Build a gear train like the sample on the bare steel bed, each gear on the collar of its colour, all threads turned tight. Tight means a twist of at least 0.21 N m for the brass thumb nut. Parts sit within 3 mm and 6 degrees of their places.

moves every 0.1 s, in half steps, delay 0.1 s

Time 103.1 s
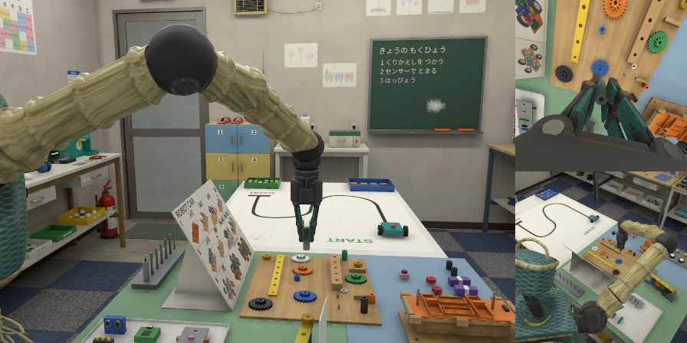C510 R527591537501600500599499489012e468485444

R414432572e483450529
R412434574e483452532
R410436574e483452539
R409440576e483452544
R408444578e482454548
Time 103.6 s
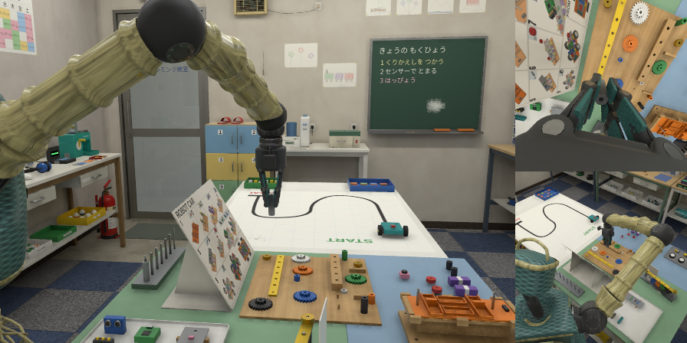C510 R506575554501600500599499489012e464474451

R408448578e480454552
R408450578e480456556
R406454579e479458561
R405458581e477460564
R403464582e476462568
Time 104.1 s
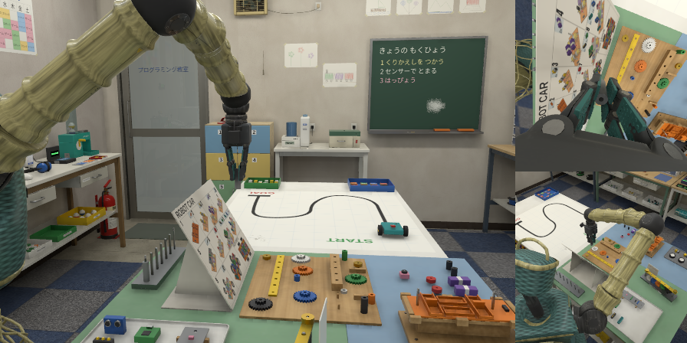C510 R482561575501600500599499489012e458461465

R403468582e474464572
R401474583e474468576
R399482584e473472580
R399496584e471476587
R401508583e471484591
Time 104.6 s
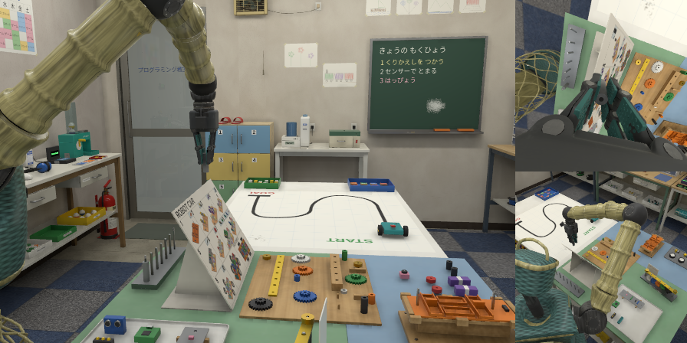C510 R455553597501600500599499489012e451451485

R406528579e473494595
R410546574e477502595
R425568563e485512591
R441584549e492522584
R461594534e498530571
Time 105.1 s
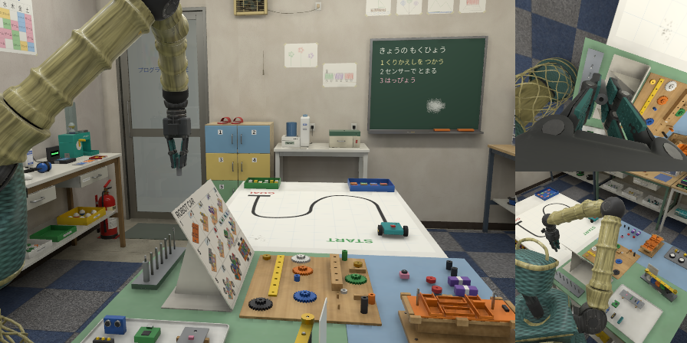C510 R431562617500600499599499489012e444450511

R475596519e503534560
R486590510e507534548
R495582504e507532540
R497576501e507530536
R498566499e507528533
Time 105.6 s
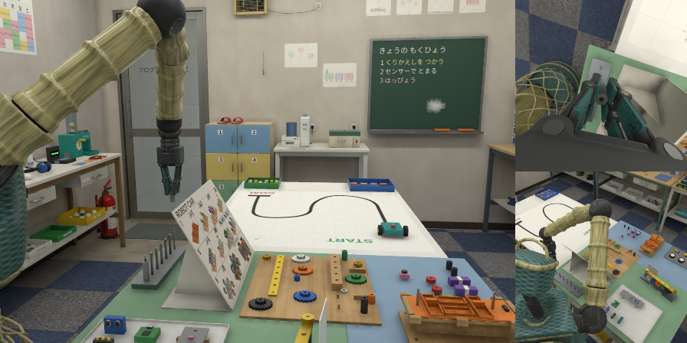C510 R425588622500600500599500489012e444460529

R500556500e504524527
R500548500e503522524
R498540499e501518520
R500532500e502514516
R500522500e502510511
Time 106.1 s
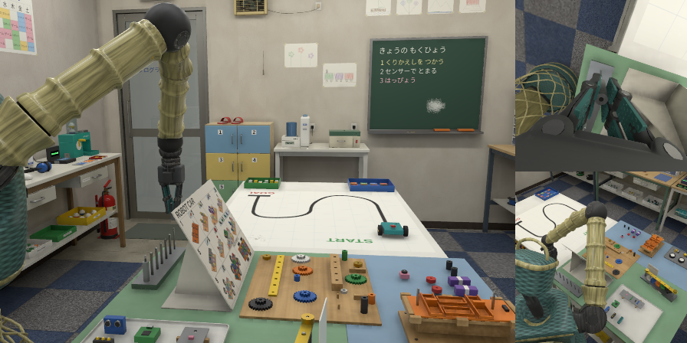C510 R425602622500600500599500489012e445465535

R500514500
hold
hold
hold
hold
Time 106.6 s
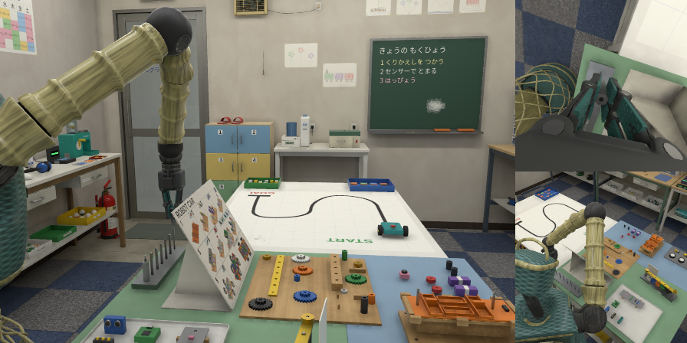C510 R425605622500600500599500489012e446466536

hold
R500504500
R498508499
R498510499
R498510499
R500512500
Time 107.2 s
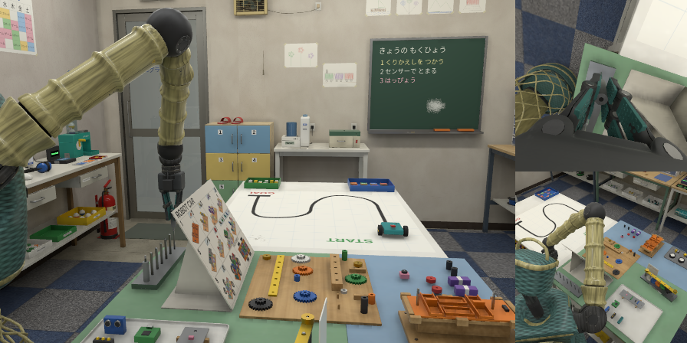C510 R425607622500600500599500489012e445467537

R500512500
R500510500
hold
hold
R499520502
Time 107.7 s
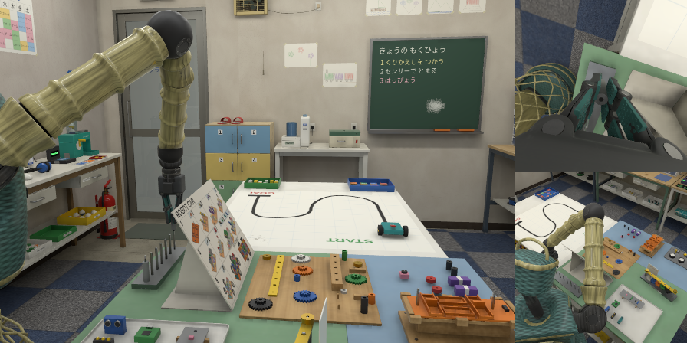C510 R425609622500600500599500489012e445468538

R499542502e504524519
R500552500e503528524
R500548500e502526523
R500542500e500520522
R500536500e502520518
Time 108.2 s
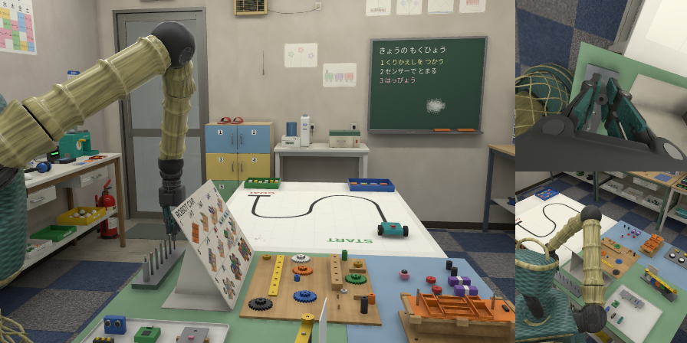C510 R425620622500600500599500489012e446473543

R500528500e503516514
R500522500e499512512
R500514500e497506508
R500512500e498508506
Re501504503
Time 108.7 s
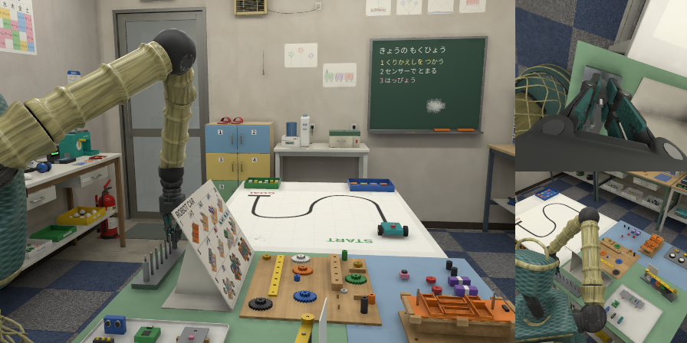C510 R425626622500600500599500489012e446477547

hold
hold
hold
R500500500500500500514
hold
hold
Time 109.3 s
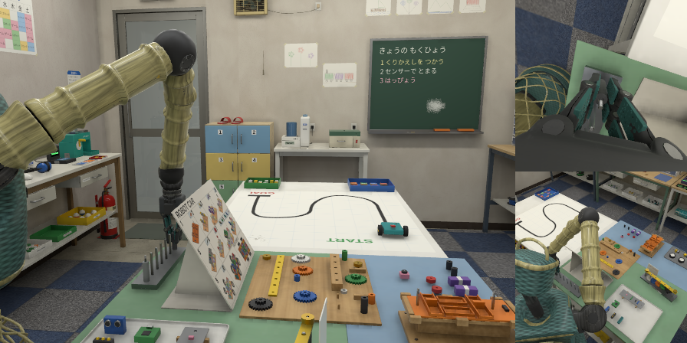C510 R425627622500600500599500489022e446478547

hold
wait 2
R498472499
R500438500
R499404502e499450451
R499384502e499444440
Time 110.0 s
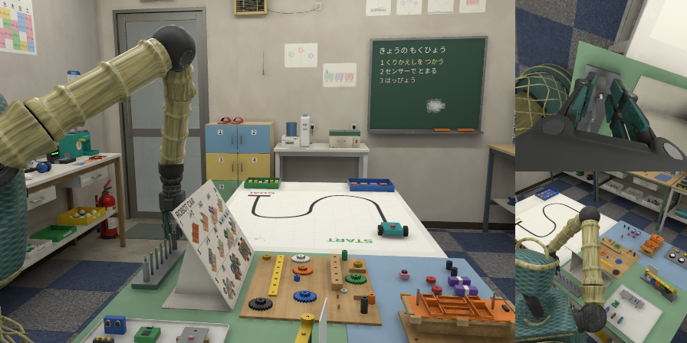C510 R425621622500600500599500489026e446474544

R500374500e496442437
R501370498e493442435
R505372496e494448433
R514376490e496454430
R534386477e504462421
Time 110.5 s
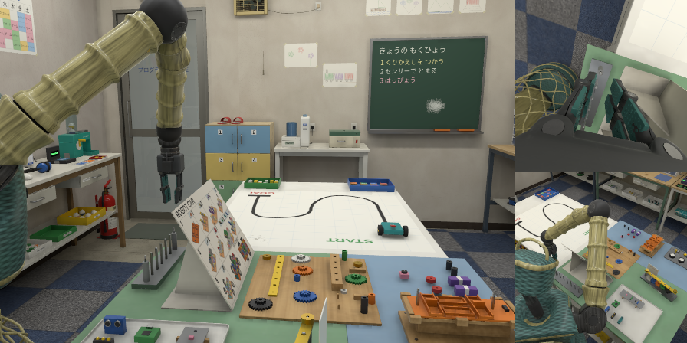C510 R426584621500600501599500489027e444456523

R553398461499500502503e513470412
R573418445e520482405
R588438433e525494401
R596456427498500499500e529504402
R600470425e529510406
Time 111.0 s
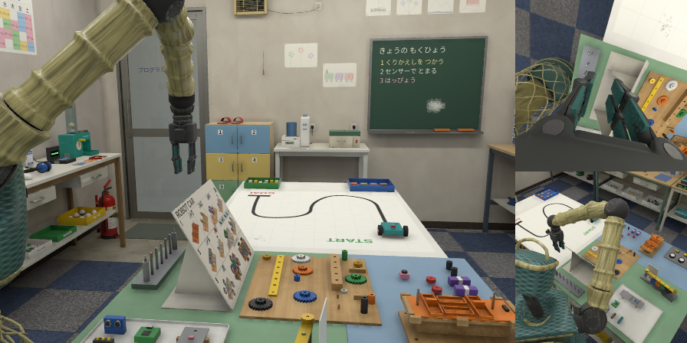C510 R441563610500600501599500489030e448451502

R602484422e528518411
R604494420e526524414
R604502420e525526418
R604508420e524530425
R604514420e523532429
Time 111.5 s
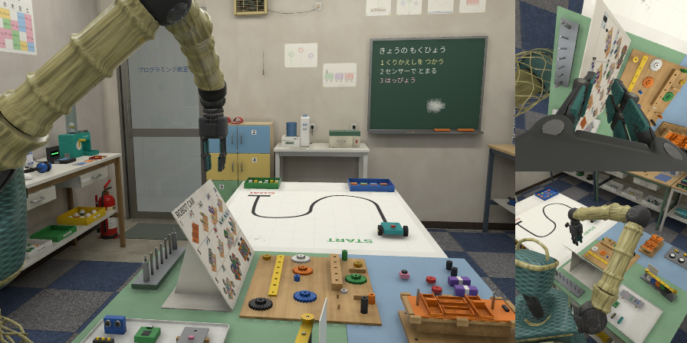C510 R471558587500600501599500489030e457458473

R604520420e521536432
R602524422e519538438
R602528422e519540443
R602530422e518540447
R601536423e518542452
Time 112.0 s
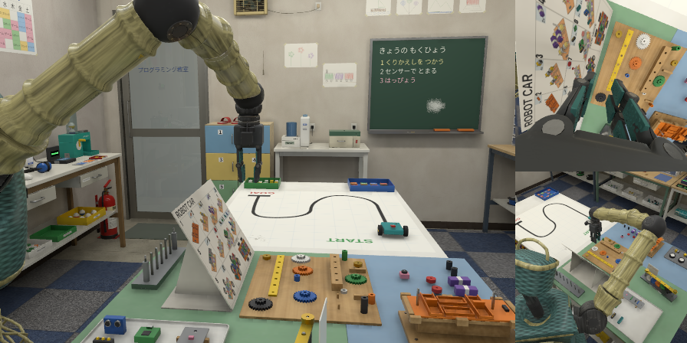C510 R498564565499600500599501489030e462469456

R599540424e518542459
R599542424e515542462
R599544424e517544468
R597548425e517546475
R596552427e518546481
